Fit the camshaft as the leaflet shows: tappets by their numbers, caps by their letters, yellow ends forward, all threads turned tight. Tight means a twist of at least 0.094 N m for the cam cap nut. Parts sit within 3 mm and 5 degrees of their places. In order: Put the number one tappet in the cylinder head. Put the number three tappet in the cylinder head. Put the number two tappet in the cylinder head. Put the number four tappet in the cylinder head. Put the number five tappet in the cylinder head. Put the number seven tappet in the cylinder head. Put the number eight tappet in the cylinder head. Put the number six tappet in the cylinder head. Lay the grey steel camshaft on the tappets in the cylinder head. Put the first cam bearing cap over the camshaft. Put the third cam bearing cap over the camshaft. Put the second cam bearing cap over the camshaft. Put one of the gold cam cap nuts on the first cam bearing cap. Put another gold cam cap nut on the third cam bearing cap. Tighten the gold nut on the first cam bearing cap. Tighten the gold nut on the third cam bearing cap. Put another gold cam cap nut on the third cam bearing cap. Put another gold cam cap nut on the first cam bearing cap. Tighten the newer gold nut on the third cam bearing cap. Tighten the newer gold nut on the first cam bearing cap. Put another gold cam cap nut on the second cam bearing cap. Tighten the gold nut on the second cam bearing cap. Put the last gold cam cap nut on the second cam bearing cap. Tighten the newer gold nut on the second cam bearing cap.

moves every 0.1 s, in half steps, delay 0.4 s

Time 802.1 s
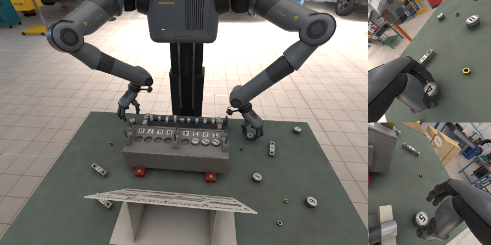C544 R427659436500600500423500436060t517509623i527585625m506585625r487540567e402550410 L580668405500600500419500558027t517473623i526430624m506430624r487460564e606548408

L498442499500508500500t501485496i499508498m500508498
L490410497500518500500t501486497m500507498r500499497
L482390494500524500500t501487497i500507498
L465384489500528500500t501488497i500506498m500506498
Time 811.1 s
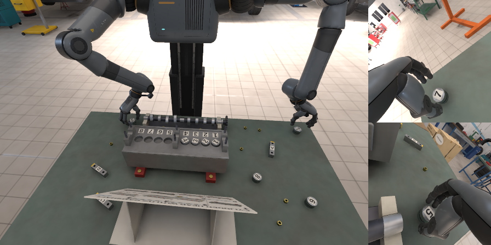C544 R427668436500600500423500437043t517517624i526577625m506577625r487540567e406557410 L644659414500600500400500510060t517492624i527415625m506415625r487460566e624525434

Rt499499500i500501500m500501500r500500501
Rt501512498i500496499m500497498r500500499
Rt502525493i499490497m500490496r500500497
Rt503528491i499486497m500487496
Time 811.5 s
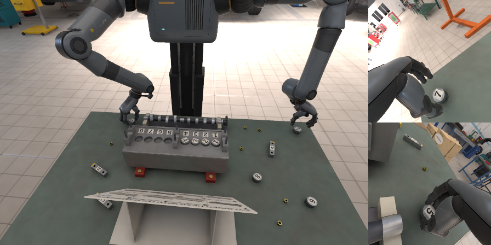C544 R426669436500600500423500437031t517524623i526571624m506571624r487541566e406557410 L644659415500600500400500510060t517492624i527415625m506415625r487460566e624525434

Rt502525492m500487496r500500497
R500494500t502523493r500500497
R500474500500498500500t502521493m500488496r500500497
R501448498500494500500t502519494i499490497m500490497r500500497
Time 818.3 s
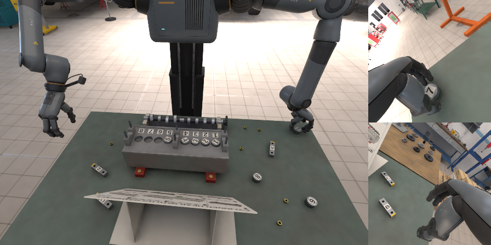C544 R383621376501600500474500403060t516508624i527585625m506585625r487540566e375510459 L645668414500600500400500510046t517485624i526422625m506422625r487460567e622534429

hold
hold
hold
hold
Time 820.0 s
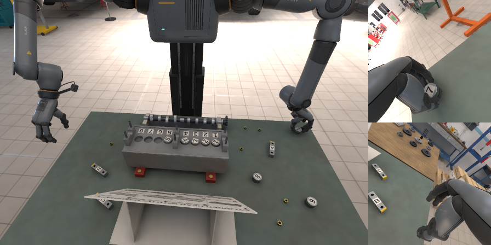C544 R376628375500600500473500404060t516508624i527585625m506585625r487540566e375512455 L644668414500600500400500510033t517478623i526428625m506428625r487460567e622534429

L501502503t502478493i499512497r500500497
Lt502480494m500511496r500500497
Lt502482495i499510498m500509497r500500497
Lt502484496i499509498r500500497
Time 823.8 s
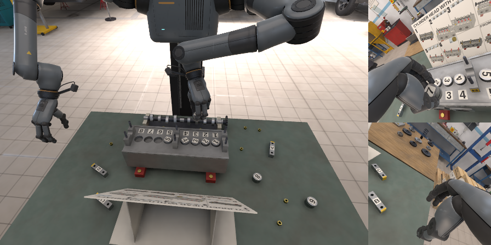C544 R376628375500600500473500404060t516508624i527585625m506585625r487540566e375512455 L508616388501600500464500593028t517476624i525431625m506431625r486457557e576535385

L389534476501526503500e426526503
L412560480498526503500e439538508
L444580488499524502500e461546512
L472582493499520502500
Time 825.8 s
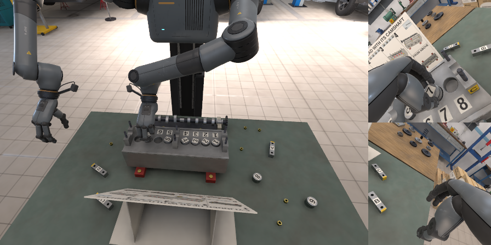C544 R376628375500600500473500404060t516508624i527585625m506585625r487540566e375512455 L461637379500600500510500600028t516476623i525431625m506432625r486457556e540547385

L502500501
hold
hold
hold
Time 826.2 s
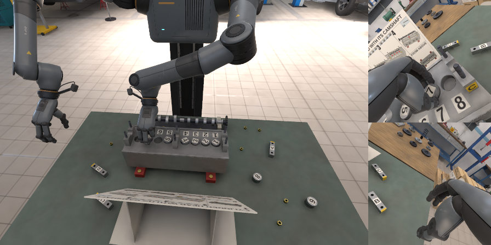C544 R376628375500600500473500404060t516508624i527585625m506585625r487540566e375512455 L460639379500600500510500600028t516476623i525431625m506432625r486457556e540549386

Lt501495499i500502499m500503499
L500498500t500499500i500501500m500501500
Lt500501500i500499500m500499500
L500498500t500501500i500498500m500498500
Lt500502500i500497500m500497500
L500498500t500503500i500497500m500497500
Lt500508500i501492500m500492500r500501504
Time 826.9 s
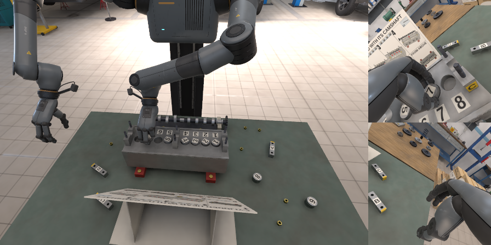C544 R376628375500600500473500404060t516508624i527585625m506585625r487540566e375512455 L461639379500600500510500600029t517477624i526431624m506431625r486457556e540549386

L502494501t500512500i501487500m500487500r500501505
L502474501t500511500r500501505
L505450499m500493500r500501505
L526428492r500501505
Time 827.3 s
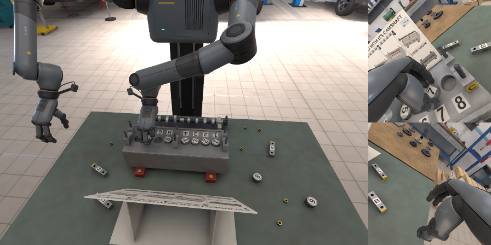C544 R376628375500600500473500404060t516508624i527585625m506585625r487540566e375512455 L460639379500600500510500600034t516479624i526428625m506428625r486457556e540549386

L552420487r500501504e564446482
L581432481e589448488
L603452475r500500501e604452497
L614474472
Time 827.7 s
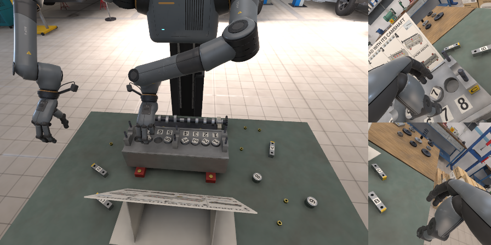C544 R376628375500600500473500404060t516508624i527585625m506585625r487540566e375512455 L462631378500600500510500600059t516491624i527416625m506415625r487459563e544542383

L615488471
L615496471
L617500472
L617502472502498501500
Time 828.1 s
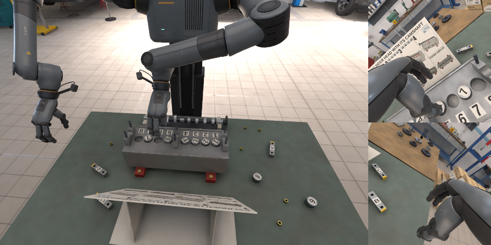C544 R376628375500600500473500404060t516508624i527585625m506585625r487540566e375512455 L477619374500600499510501600060t516492624i527415625m506415625r487460566e559534382

L617504472
L617504472
L616504469
L615506471
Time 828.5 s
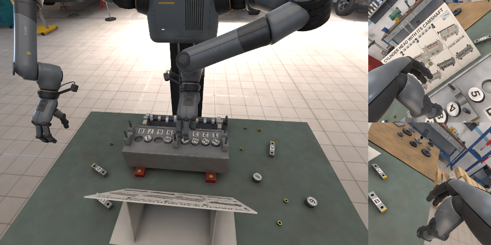C544 R376628375500600500474500404060t516508624i527585625m506585625r487540566e375512455 L506617367500600499510501599060t516492624i527415625m506415625r487460566e589524391

L615508471
L612518471
L610532472
L602552472
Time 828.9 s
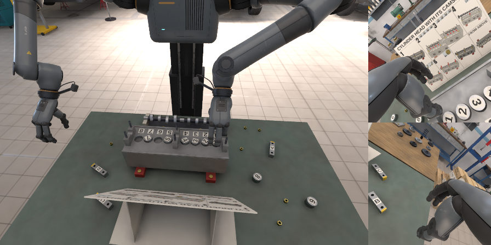C544 R376628375500600500474500404060t516508624i527585625m506585625r487540566e375512455 L528618361499600500509500600060t516492624i527415625m506415625r487460566e603519401

L591570475
L572588480e496536486
L555600486e489552475
L533598492e486560473
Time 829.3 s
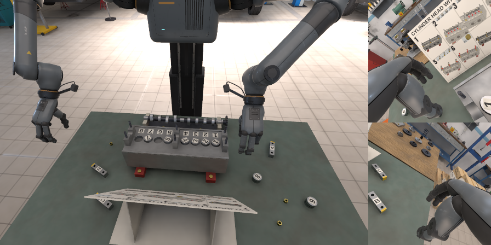C544 R376628375500600500473500404060t516508624i527585625m506585625r487540566e375512455 L553622354500600500510500600060t516492624i527415625m506415625r487460566e614517415

L516590496
L507570497
L503550499e496546500
L500526500e502532508
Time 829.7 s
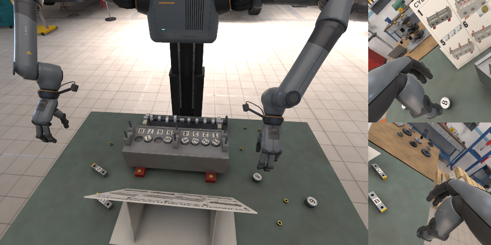C544 R376628375500600500473500404060t516508624i527585625m506585625r487540566e375512455 L570641349500600500510500600060t516492624i527415625m506415625r487460566e613524413

L499508502e503512507
hold
hold
hold
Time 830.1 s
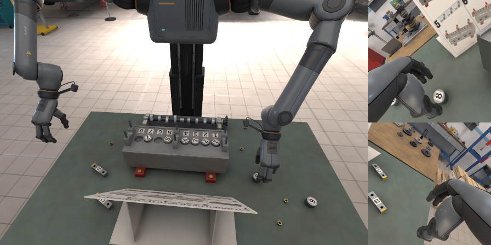C544 R376628375500600500473500404060t516508624i527585625m506585625r487540566e375512455 L573657349500600500510500600060t516492624i527415625m506415625r487460566e611536410

hold
L503514495t501495500i499505500m500505500
L506528494e496532502
L503534495t500495500i500505500m500505500e499536509
L504532498t500499500i500501500m500501500e500536512
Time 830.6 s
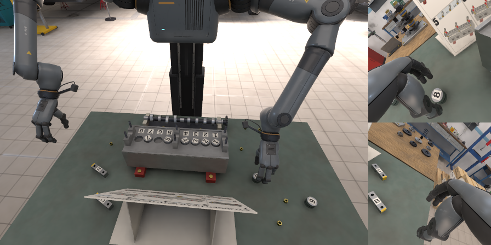C544 R376628375500600500473500404060t516508624i527585625m506585625r487540566e375512455 L573658349500600500509500600060t516492624i527415625m506415625r487460566e611538410

L500528500t500494500i500503500m500503499r500500499e498532508
L500522500t500499500i500501500m500502500r500500501e498524508
L500512500t500496500i500502500m500503500r500500501
Lt500501500i500499500m500500501
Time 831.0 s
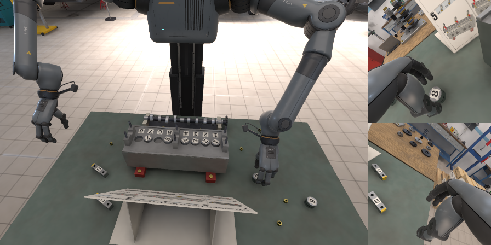C544 R376628375500600500473500404060t516508624i527585625m506585625r487540566e375512455 L574664348500600500509500600050t517487624i527420625m506420625r487460566e610545411

L500500500i500499500m500499500
Lt500501500m500499500
Lt500497500i500503500m500504500
L500498500t500491500i499509500m500510500
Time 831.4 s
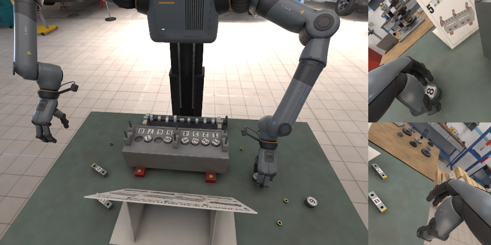C544 R376628375500600500473500404060t516508624i527585625m506585625r487540566e375512455 L574668348500600500509500600046t517485624i526422625m506422625r487460567e610549412

L499496502t500497500i500501500m500501500e505502508
Lt501488498i500505499m500505498r500500498e505504508
L501502503t500497500i500504500m500505500r500500499
Lt500497500i500504500m500505500
Lt499504500i500504500m500498500r500500501
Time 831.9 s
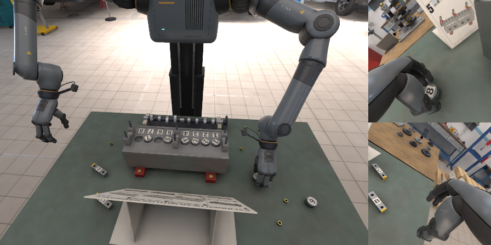C544 R376628375500600500473500404060t516508624i527585625m506585625r487540566e375512455 L574668348500600500509500600036t517480624i526427625m506428625r487460567e610549413

Lt501491498m500503498r500500499
Lt502480495i500507499m500508497r500500497
Li499507498m500509497
Lt501483496i499509498m500509498r500500497
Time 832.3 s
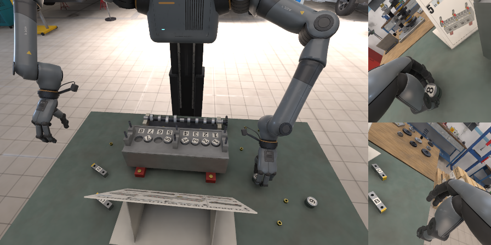C544 R376628375500600500473500404060t516508624i527585625m506585625r487540566e375512455 L574668348500600500509500600031t517477624i526429625m506430625r487460566e611549413

Lt501485497r500500497
L501496498t501486497i499508498
L500474500t501487497i500506499m500508498r500500497
L497446501t500488497i500505499m500506498
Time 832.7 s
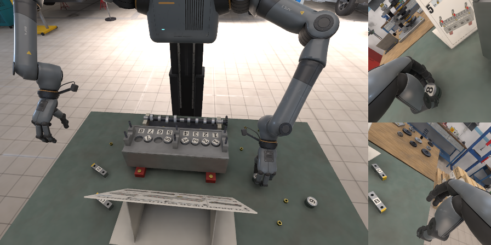C544 R376628375500600500473500404060t516508624i527585625m506585625r487540566e375512455 L574668348500600500509500600027t517474623i526430624m506430624r487460563e611549413

L496414500t500490498r500499497
L492394502i500505499
L480384507r500499498
L469382509502498501500t501488497r500499499
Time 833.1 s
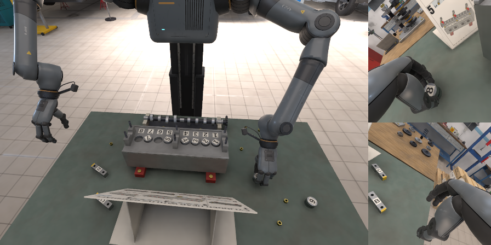C544 R376628375500600500473500404060t516508624i527585625m506585625r487540566e375512455 L574666348500600500509500600027t517475623i526431624m506430624r487460561e611547414

L453388512r500499499
L437398516t501489497r500499499
L417412518500498500500
L402430524
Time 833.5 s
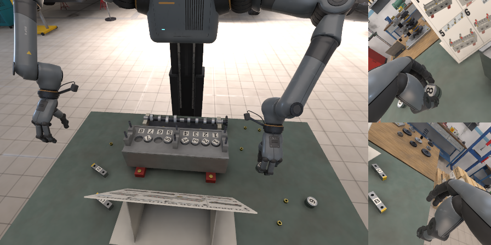C544 R376628375500600500473500404060t516508624i527585625m506585625r487540566e375512455 L571644348500600499509501600028t517475623i526431624m506430624r487459558e617532418

L390454525
L384474527t501487497i500506499m500507498
L380488529501498498500
L380494529e437532418
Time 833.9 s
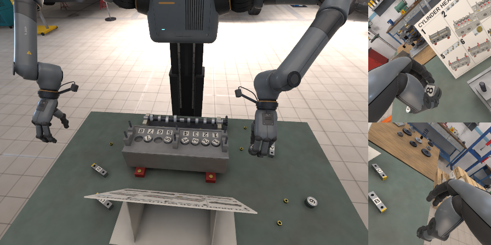C544 R376628375500600500473500404060t516508624i527585625m506585625r487540566e375512455 L558622352500600499507501600028t517475623i526431624m506430624r486457556e618522421

L380496529e425528418
L380498529e417534425
L380498529e407540433
L380496529499498502500
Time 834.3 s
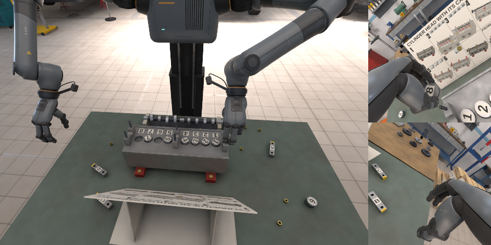C544 R376628375500600500473500404060t516508624i527585625m506585625r487540566e375512455 L533615359500600500506500600028t517475623i526431625m506430624r486457556e611527409

L382498530
L381498532
L379500531500500500500
L380508529500498500500
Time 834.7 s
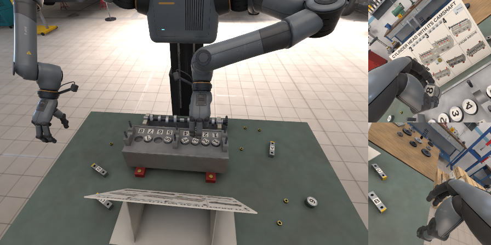C544 R376628375500600500473500404060t516508624i527585625m506585625r487540566e375512455 L503614366500600500506500600028t517475623i526431625m506430624r486457556e586537390

L383522528
L390536528
L413554525499500502500e409544520
L439564517t501488498e434548526
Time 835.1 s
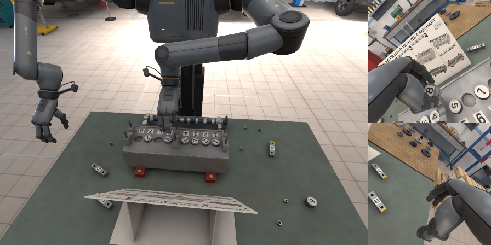C544 R376628375500600500473500404060t516508624i527585625m506585625r487540566e375512455 L480614372500600500504500600028t517475623i526431625m506430624r486457556e567542384

L467562508499500502500
L489552503
L500528500t501489497i500505498m500506498
L502510501
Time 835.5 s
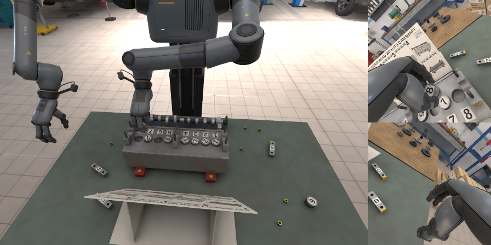C544 R376628375500600500473500404060t516508624i527585625m506585625r487540566e375512455 L455624379500600500503500600028t517475623i526431625m506430624r486457556e539553387

Lt501492498i500503499m500505499
Lt501493499
L500498500t501490498i500504499m500506498
L495500501499500497500
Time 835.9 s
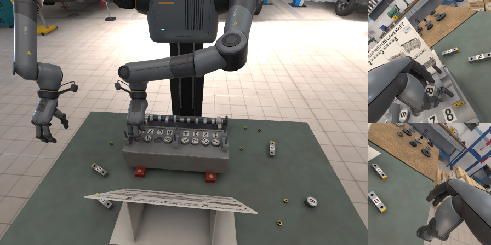C544 R376628375500600500473500404060t516508624i527585625m506585625r487540566e375512455 L452633379500600500503500600028t517475623i526431624m506430624r486457556e537556389

L490504501t501489498i500505499
L490512501499500497500
L496518500e485498502
L500518500e486492501
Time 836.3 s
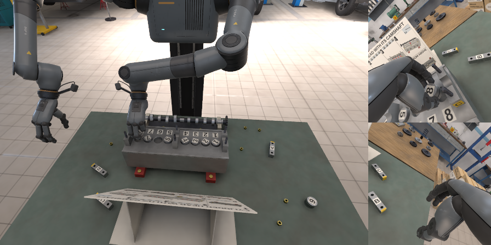C544 R376628375500600500473500404060t516508624i527585625m506585625r487540566e375512455 L452633379500600500503500600028t517476623i526431624m506431625r486457556e537556389

L502516501e490494501
L502516501e492500502
L503514499
L501508498t500487497i500505499m500507498
